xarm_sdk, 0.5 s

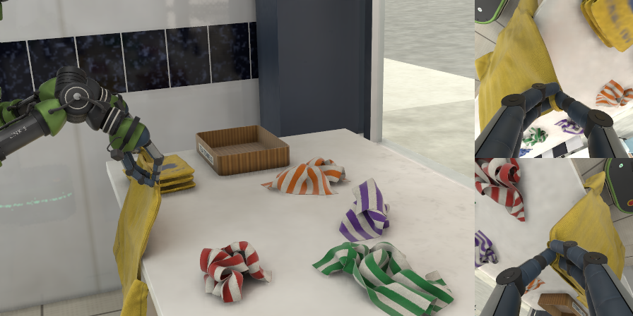R 398 -189 197, 38 9 -92, -83 47 -29, 0, tips 0 -5 146, 12 4 147, -12 5 147. L 397 73 196, 41 -13 -91, 74 62 25, 0, tips 0 6 146, 12 -1 146, -12 -6 147. Base. Camera 218 -1486 644, 27 91 -30, 95 -30 -5
right.set_servo_cartesian([398.4, -188.6, 196.6, -162.5, 14.8, -115.0])
right.set_gripper_position(0)
right.move_thumb(0.0, -5.1, 146.2)
right.move_index(11.5, 3.6, 147.4)
right.move_middle(-11.5, 5.5, 146.8)
left.set_servo_cartesian([397.5, 73.2, 196.1, 164.8, 20.2, 124.4])
left.set_gripper_position(0)
left.move_thumb(0.0, 5.6, 145.5)
left.move_index(11.5, -1.3, 146.5)
left.move_middle(-11.5, -5.8, 147.5)
base.move(0.0, 0.0, 0.0)

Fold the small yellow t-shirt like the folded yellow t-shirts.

right.set_servo_cartesian([397.6, -188.7, 197.0, -162.3, 14.8, -115.0])
right.move_thumb(0.0, 21.6, 129.6)
right.move_index(11.5, -17.8, 135.2)
right.move_middle(-11.5, -14.4, 136.3)
left.set_servo_cartesian([396.8, 73.5, 196.4, 164.6, 20.3, 124.3])
left.move_thumb(0.0, -20.0, 130.2)
left.move_index(11.5, 16.7, 136.2)
left.move_middle(-11.5, 15.4, 136.4)
base.move(80.4, 0.1, 0.1)
